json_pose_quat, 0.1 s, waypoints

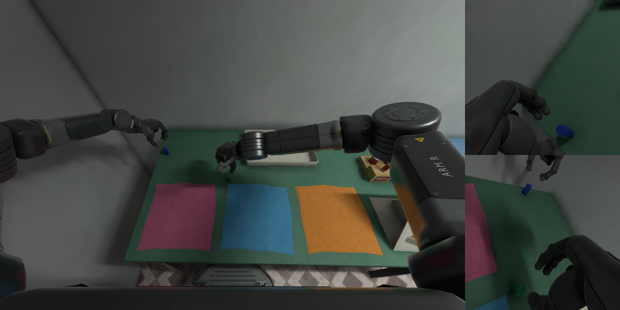R 455 23 111, 0 0 -100, 75 66 -1, 33, tips 15 23 125, 24 71 126, 7 71 125, -10 40 66, -21 39 59. L 599 319 96, 0 0 -100, -90 43 0, 33, tips 15 -23 124, 24 -70 126, 7 -71 126, -10 -40 66, -21 -39 59. Base. Head 0 52. Camera 69 2 678, 61 0 -79, 0 -100 0
{"right": {"position": [0.455, 0.023, 0.111], "rotation": [0.001, -0.410, -0.912, 0.002], "gripper": 0.033, "thumb": [0.015, 0.023, 0.125], "index": [0.024, 0.071, 0.126], "middle": [0.007, 0.071, 0.125], "ring": [-0.010, 0.040, 0.066], "little": [-0.021, 0.039, 0.059]}, "left": {"position": [0.599, 0.319, 0.096], "rotation": [0.000, 0.534, -0.845, 0.000], "gripper": 0.033, "thumb": [0.015, -0.023, 0.124], "index": [0.024, -0.070, 0.126], "middle": [0.007, -0.071, 0.126], "ring": [-0.010, -0.040, 0.066], "little": [-0.021, -0.039, 0.059]}, "base": [0.000, 0.000, 0.000], "head": [0.001, 0.907]}

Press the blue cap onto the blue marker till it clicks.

{"right": {"position": [0.456, 0.022, 0.097], "rotation": [0.001, -0.410, -0.912, 0.001], "gripper": 0.032, "thumb": [0.015, 0.022, 0.125], "middle": [0.006, 0.071, 0.125]}, "left": {"position": [0.601, 0.318, 0.086], "rotation": [-0.001, 0.533, -0.846, 0.003], "thumb": [0.015, -0.023, 0.125]}, "base": [0.000, 0.001, 0.000]}
